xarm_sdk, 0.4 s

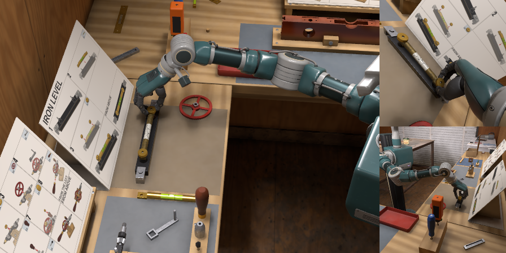R 747 -27 59, 0 0 -100, 76 65 0, 18, tips 16 30 124, 23 65 125, 5 61 125, -10 40 62, -21 40 56. Base. Camera 29 1102 1426, 31 -60 -74, -89 -45 -1
arm.set_servo_cartesian([746.7, -27.1, 59.2, 179.8, 0.0, 130.4])
arm.set_gripper_position(160)
arm.move_thumb(16.1, 29.6, 124.1)
arm.move_index(23.5, 64.7, 125.2)
arm.move_middle(4.9, 60.6, 124.5)
arm.move_ring(-9.7, 40.1, 61.7)
arm.move_little(-20.7, 39.5, 55.5)
base.move(0.0, 0.0, 0.0)

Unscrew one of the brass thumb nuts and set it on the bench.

arm.set_servo_cartesian([746.2, -27.1, 59.5, 179.6, 0.1, 132.3])
arm.set_gripper_position(29)
arm.move_thumb(17.0, 51.8, 116.0)
arm.move_index(21.4, 50.7, 121.2)
arm.move_middle(5.6, 51.6, 120.5)
arm.move_ring(-9.5, 40.9, 57.1)
arm.move_little(-21.1, 40.5, 52.3)
base.move(-0.2, 0.1, 0.0)
